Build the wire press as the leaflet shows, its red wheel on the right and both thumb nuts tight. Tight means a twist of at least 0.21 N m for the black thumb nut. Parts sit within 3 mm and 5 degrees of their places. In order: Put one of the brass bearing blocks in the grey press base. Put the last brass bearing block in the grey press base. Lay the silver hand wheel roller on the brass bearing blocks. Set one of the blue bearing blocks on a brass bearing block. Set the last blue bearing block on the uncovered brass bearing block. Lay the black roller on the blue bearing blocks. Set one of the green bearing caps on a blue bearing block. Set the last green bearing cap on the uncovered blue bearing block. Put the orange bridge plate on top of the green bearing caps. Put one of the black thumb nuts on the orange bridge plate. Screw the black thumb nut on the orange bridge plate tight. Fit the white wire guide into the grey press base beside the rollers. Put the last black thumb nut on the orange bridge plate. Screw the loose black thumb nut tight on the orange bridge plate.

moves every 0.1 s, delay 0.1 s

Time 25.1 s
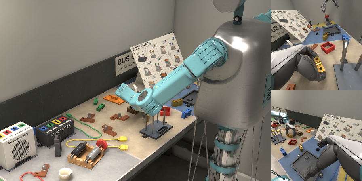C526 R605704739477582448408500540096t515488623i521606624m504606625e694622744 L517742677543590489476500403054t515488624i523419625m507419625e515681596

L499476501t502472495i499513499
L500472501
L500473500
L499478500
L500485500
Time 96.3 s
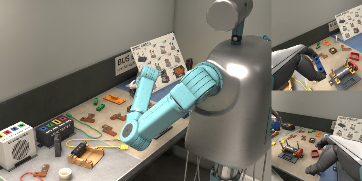C526 R571704678463582456423500563077t515501624i524592625m507593626e677671660 L508695630524593529576500436054t514488624i524419625m507419625e501685538

hold
hold
hold
hold
hold
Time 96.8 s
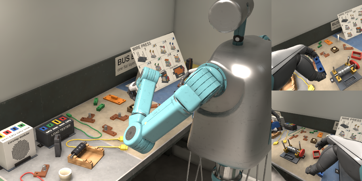C526 R570704677464582455421500562077t515501624i524592625m507593626e676671663 L507695628524593529578500437054t514488624i524419625m507419625e504685534

L502505501
L504511503
L507520505
L508526506499499500500
L508525506t503473495
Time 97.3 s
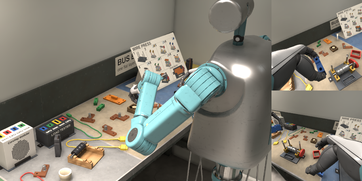C526 R570704677464582455421500562077t515501624i524592625m507593626e676671662 L510701629524593529578500437054t514488624i524419625m507419625e506687534

L506520505
L503511502
L501505500
hold
hold
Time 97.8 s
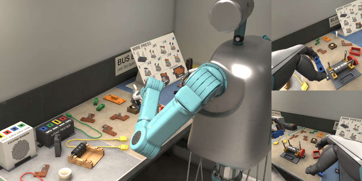C526 R570704677464582455421500562077t515501624i524592625m507593626e676671662 L512708631523593529578499438054t515488624i524419625m507419625e510690533

L500499500
hold
hold
L500499501
hold
L500499500
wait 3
L501500502
L503500504
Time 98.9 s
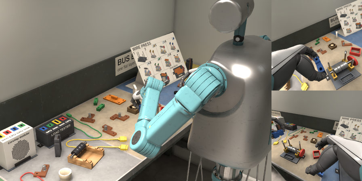C526 R570704677464582455421500562077t515501624i524592625m507593626e676671662 L512707631523593529578499438054t515488624i524419625m507419625e510690534

L505500509
L507501512
L509502515
L510503515
L508504513
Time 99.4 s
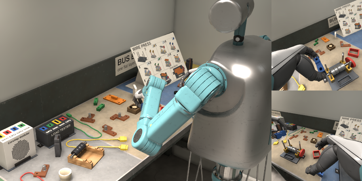C526 R570704677464582455421500562077t515501624i524592625m507593626e676671662 L515708636523593529578499438054t515488624i524419625m507419625e512690539

L506505509
L503507504
L501508501
L500508500
L500507500
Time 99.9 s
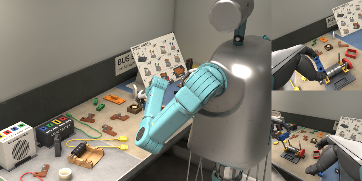C526 R570704677464582455421500562077t515501624i524592625m507593626e676671663 L517711640523593529578499438054t515488624i524419625m507419625e514691542

L500505500
L500503500
hold
hold
Lt501473495i500514499
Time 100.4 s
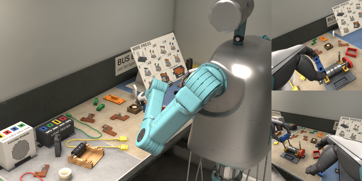C526 R570704677464582455421500562077t515501624i524592625m507593626e676671662 L517714640523593529578499438054t515488624i524419625m507419625e515692541

hold
hold
L500501500
L500502500500501499500
L500504500
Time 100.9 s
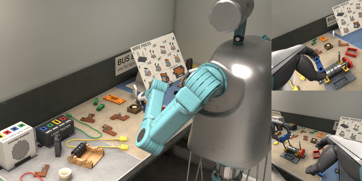C526 R570704677464582455421500562077t515501624i524592625m507593626e676671662 L517714640523593529578499438054t514488624i525419626m507419625e515692541

L500505500
L500507500e498500497
L500507500
L500505500
L500503500
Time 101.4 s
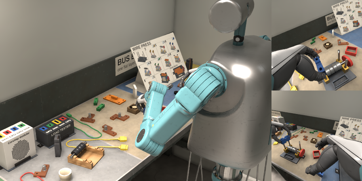C526 R570704677464582455421500562077t515501624i524592625m507593626e676671663 L517717640524593528578499437054t514488624i525419626m507418625e514692540

Lt503472495i498514498m499514497
hold
hold
L500502499
L500505499
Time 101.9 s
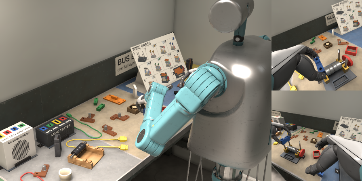C526 R570704677464582455421500562077t515501624i524592625m507593626e676671663 L517718640524593528578499437054t515488624i524419626m507419625e515692540

L500511500
L500516500
L500520500500500501500
L500521500
L500518500
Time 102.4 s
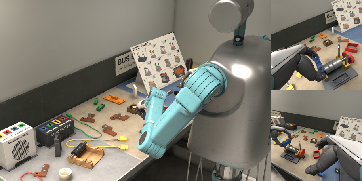C526 R570704677464582455421500562077t515501624i524592625m507593626e676671663 L517725640524593528578499437054t515488624i524419626m507419625e516693538

L500514499
L500509500
L500505500
L500502500
hold
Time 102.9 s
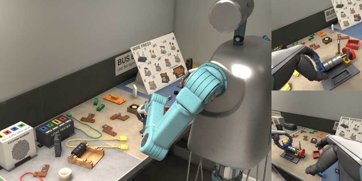C526 R570704677464582455421500562077t515501624i524592625m507593626e676671663 L517731640524593529578499437054t515488624i524419626m506419625e518695537

hold
Lt501486498i499507499m500507499
Lt499500500i500501500m500501500
Lt500501500i500499500m500499500
Lt500501500i500498500m500498500
Lt500501500i500497500m500497500
Lt500502500i500497500m500497500
Lt500508500i500492500m500492500
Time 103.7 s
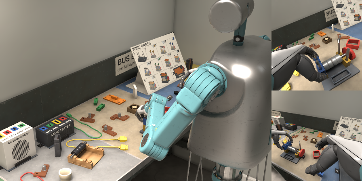C526 R570704677464582455421500562077t515501624i524592625m507593626e676671663 L517731639524593528578499437060t515491624i524416625m507416625e518695537

Lt500506500i500494500m500494500
hold
hold
L500498500
L500496500
L500490500
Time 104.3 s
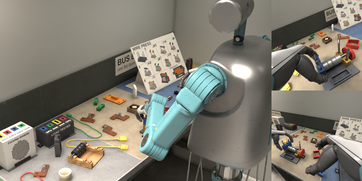C526 R570704677464582455421500562077t515501624i524592625m507593626e676671663 L517731639524593528578499437072t515497624i524410625m507410625e518695537

L500483500
L500476500
L500471500e490493506
L500472500
L500478500
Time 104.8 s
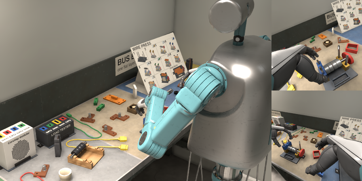C526 R570704677464582455421500562077t515501624i524592625m507593626e676671663 L517721639524593529578500437072t515497624i524410625m507410625e516693539

L500487500
hold
hold
L500500500
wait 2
R501502500500502500500 L499498496501502500500
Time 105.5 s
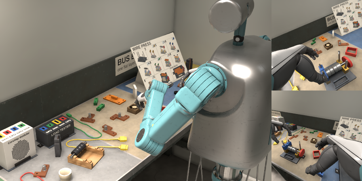C526 R570704677464582455421500562077t515501624i524592625m507593626e676671663 L517715639524593528578499437072t515497624i524410625m507410625e514692540

R502505500500504500500 L498495490501503499500
R503510500500508500500 L497492480502506498500
R504513500500512500500 L495489470503509497500
R505515499501515499500 L493486460504511496500
R506516499501518499500 L492484453504513496500
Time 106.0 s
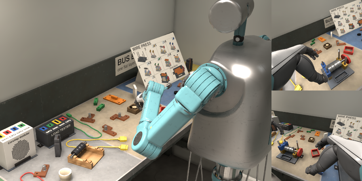C526 R571707677460582459428500570077t515501624i524592625m507593626e677675657 L516711632528591529573500431072t515497624i524410625m507410625e510691531

R505516499500519499500 L491485450504514495500
R504514499500519500500 L491487449503515495500e482467438
R504513499501519499500 L491489449503515495500e485460439
R503511499501519499500 L491490450503514494500
R503511499500519499500 L491493453503513494500
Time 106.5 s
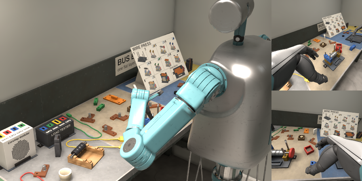C526 R573715677449582475455500589077t515501624i524592625m507593626e675687638 L512704606542587526553500415072t515497624i524410625m507410625e501677501

R503509499500519499500 L491495458503512495500
R503509499500519499500 L493497469502509496500
R502509499501519499500 L496498479501506497500
R502509499501519499500e479510468 L499499490
R502509499500519499500e482506476
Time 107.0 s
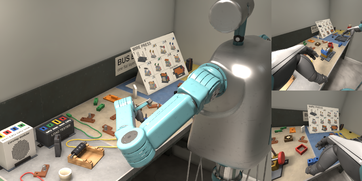C526 R574720677445583493488500599077t515501624i524592625m507593626e664696616 L509701587552582521537501407072t515497624i524410625m507410625e500659482

R502509499500519499500e483505481 L500500500
R501508499500519499500e482504483
R501508499500518499500e482504486
R501507499500518499500e482504489
R501507499500519499500e482505491
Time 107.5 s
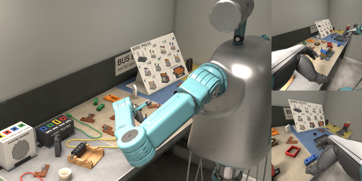C526 R575724677447584512522500598077t515501624i524592625m507593626e655699606 L508701586553582521536500407072t515497624i524410625m507410625e500658482

R501507499500519499500e481504494
R500507499500519499500e481504497
R500507499500519499500e482505500
R500506499500517500500e483505504
R500505499499515500500e486504506
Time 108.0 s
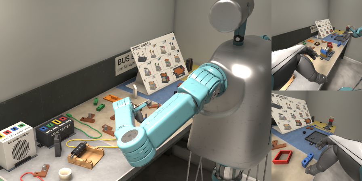C526 R576728677455584529553500585077t515501624i524592625m507593626e645701604 L508701586553582521536500407072t515497624i524410625m507410625e500658482

R500504499499512499500e489503507
R500502500500508499500e492502506
R500502500500504500500
hold
hold
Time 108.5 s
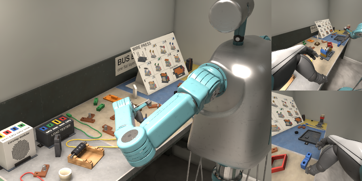C526 R576730678461585536568500573077t515501624i524592625m507593626e640702606 L508701586553582521536500407072t515497624i524410625m507410625e500658482

hold
hold
hold
L500501499
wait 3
R499503502e501501507
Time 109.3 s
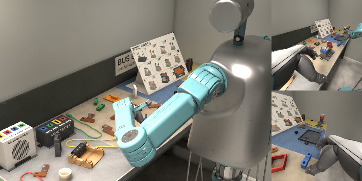C526 R576730677461585536568500573077t515501624i524592625m507593626e640702606 L508701586553582521536500407072t515497624i524410625m507410625e500658482

R497508504e501502512
R494515507500500499500e501503519
R492521509e499503523
R491523510e498503525
R490522510e497502524
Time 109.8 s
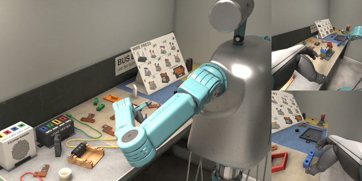C526 R574737681462585536568499573077t515501624i524592625m507593626e641703613 L508701586553582521536500407072t515497624i524410625m507410625e500658482

R493516507e498501520
R496510504e499500514
Re500500507
R499501501
hold
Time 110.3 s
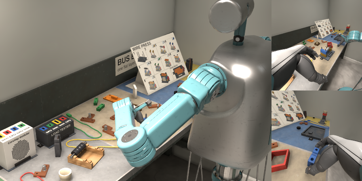C526 R571743683462585536568500573077t515501624i524592625m507593626e640704622 L508701586553582521536500407072t515497624i524410625m507410625e500658482

R500500500
hold
R500500500500501500500t500505500i500494500m499496499
R500500500
Rt500505500i500494500m500495500
Rt500505500i500494500m500495500
Rt500505500i500494500m500495500
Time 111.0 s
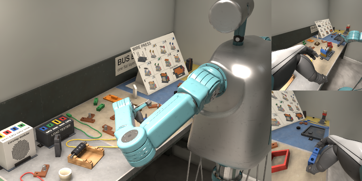C526 R571743683462585537569500572067t515505624i524586625m506589625e640704621 L508701586553582521536500407072t515497624i524410625m507410625e500658482

Rt500505500i500495500m500495500
Rt500505500i500495500m500495500
Rt500499500i500500501m500495500
Rt500499500m500499500
Rt500510500i500495500m500497500
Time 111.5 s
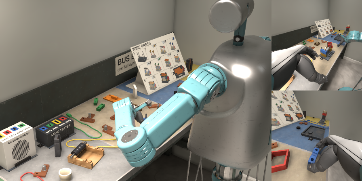C526 R571743683462585537569500572058t515508624i524582626m506581625e640704621 L508701586553582521536500407072t515497624i524410625m507410625e500658482

Rt501522498i499490499m500492499
Rt502529495i499486497m500488497
R500499500i499487498
R500497500t502528495i499485498m499486497e503499507
R500492500e504499512
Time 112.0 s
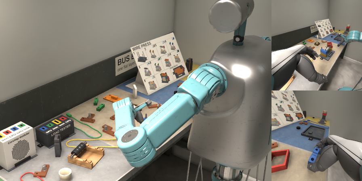C526 R571743683462585536569500572054t515512624i524581625m507581625e640704621 L508701586553582521536500407072t515497624i524410625m507410625e500658482

R500484500e505498517
R500477500e503498515
R500473500e500499510
R500474500
R500479500
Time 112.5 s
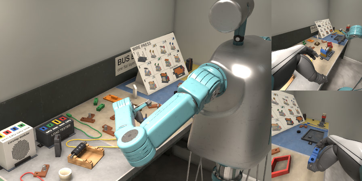C526 R571733683462585537569500573054t515511624i524580625m506581625e641703628 L508701586553582521536500407072t515497624i524410625m507410625e500658482

R500486500
hold
hold
hold
R497497499500498500500
R495495497500496500500
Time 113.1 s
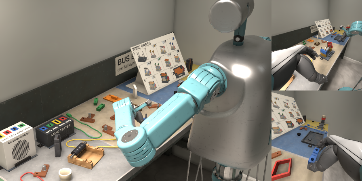C526 R571728683462585536569500572054t515511624i524580625m506581625e640703628 L508701586553582521536500407072t515497624i524410625m507410625e500658482

R491491494500492500500
R488488491500488500500
R485486490500484500500
R485485490500482500500e506497513
R485486491500481500500e508496516
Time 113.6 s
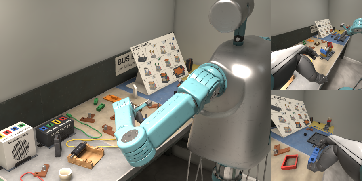C526 R566723680456585530556500583054t515511624i524580625m506581625e641703630 L508701586553582521536500407072t515497624i524410625m507410625e500658482

R486488492500481500500
R488490493500481500500
R489491493500481500500
R490491494500481500500
R490491494500481500500
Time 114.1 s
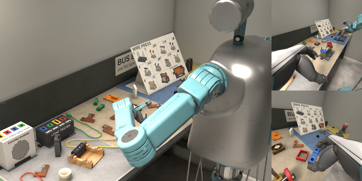C526 R558717675450585513525499597054t515511624i524580625m506581625e646701638 L508701586553582521536500407072t515497624i524410625m507410625e500658482

R490492495500482500500e510491521
R490493495500482501500e509490522
R491494495499481500500
R491494495499481500500
R491494496500481500500
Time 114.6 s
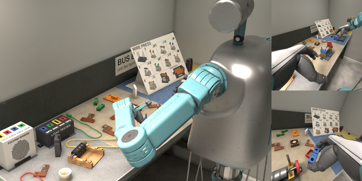C526 R553713671448585496491500600054t515511624i524580625m506581625e650696648 L509701586553582521536500407072t515497624i524410625m507410625e500658482

R491495496500481501500
R491495496500481500500
R491495496500481500500
R491495496500481500500
R492496496500482500500e501482524
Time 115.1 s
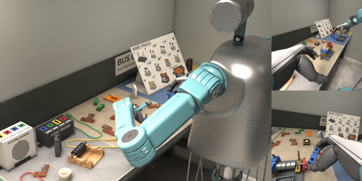C526 R548711668453585479458500591054t515511624i524580625m506581625e653690659 L508701586553582521536500407072t515497624i524410625m507410625e500658482

R492496496500482500500
R492496496500481500500
R492496497500482500500
R493497497500485500500
R495498498499489500500
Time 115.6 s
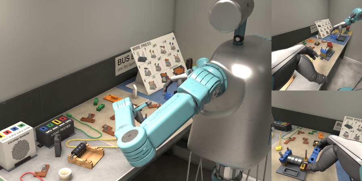C526 R544709666463586465431500572054t515511624i524580625m506581625e652681670 L508701586553582521536500407072t515497624i524410625m507410625e500658482

R497498499499492500500
hold
hold
R500500499
hold
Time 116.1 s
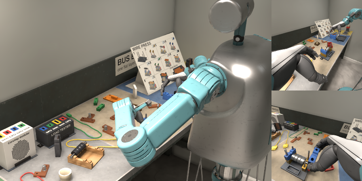C526 R543708665467585460422500563054t515511624i524580625m506581625e651678674 L508701586553582521536500407072t515497624i524410625m507410625e500658482

hold
hold
R498500499
R495500498
R491500496
R487501494500499500500
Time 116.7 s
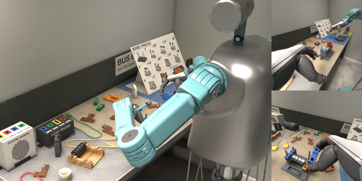C526 R542708664467585460423500563054t515511624i524580625m506581625e650679673 L508701586553582521536500407072t515497624i524410625m507410625e500658482

R485502492
R484502492
R487504493
R491505496t501528495m501487497
R496507498
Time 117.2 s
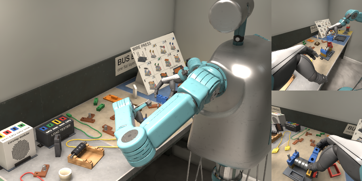C526 R535710661468585459422500562054t515511624i524580625m506581625e642684671 L508701586553582521536500407072t515497624i524410625m507410625e500658482

R499507499
R500507500
R500507500
R500506500
hold
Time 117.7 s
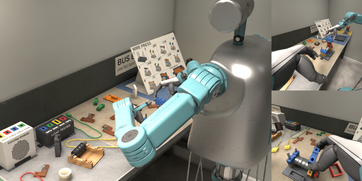C526 R534713660467585459422500563054t514511624i524580626m507581625e641685670 L508701586553582521536500407072t515497624i524410625m507410625e500658482

R500501500
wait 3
R500501500
R500502500t503528495
R500504500
R500505500
